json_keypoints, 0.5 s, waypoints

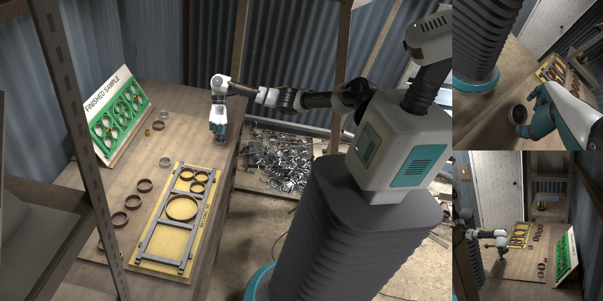R 389 -505 64, 0 2 -100, 9 100 2, 38, tips 15 10 125, 15 83 126, 6 43 74, -10 40 66, -21 39 60. Base. Camera 602 598 959, -16 -73 -66, -99 14 9
{"arm": {"points": [388.8, -507.7, 184.4, 386.2, -534.2, 63.9, 391.2, -476.7, 65.0], "thumb": [14.8, 10.4, 124.5], "index": [15.1, 82.9, 125.6], "middle": [6.1, 43.5, 74.2], "ring": [-9.7, 40.0, 65.8], "little": [-21.3, 38.7, 59.6]}, "base": [0.0, 0.0, 0.000]}

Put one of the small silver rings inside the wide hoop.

{"arm": {"points": [388.2, -507.4, 159.9, 386.4, -533.9, 39.5, 390.8, -477.4, 40.3], "thumb": [14.8, 13.3, 124.5], "index": [15.1, 79.9, 125.6], "middle": [6.1, 43.4, 73.4], "ring": [-9.8, 40.0, 65.3], "little": [-20.8, 38.8, 59.2]}}
